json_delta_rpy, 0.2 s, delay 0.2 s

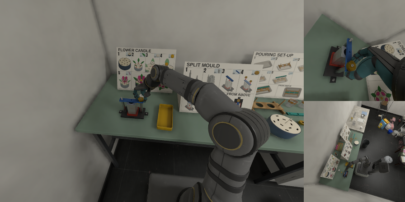R 475 265 126, 0 0 -100, 52 86 0, 37, tips 13 15 104, 20 64 105, 6 64 105. Base. Camera 22 166 553, 72 6 -69, 9 -100 0

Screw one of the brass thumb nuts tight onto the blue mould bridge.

{"arm": {"grip": 0.33, "thumb": {"thumb_x": 0.4, "thumb_y": 1.3, "thumb_z": 0.0}, "index": {"index_x": 0.0, "index_y": -2.3, "index_z": 0.0}, "middle": {"middle_x": 0.0, "middle_y": -1.8, "middle_z": 0.0}}}
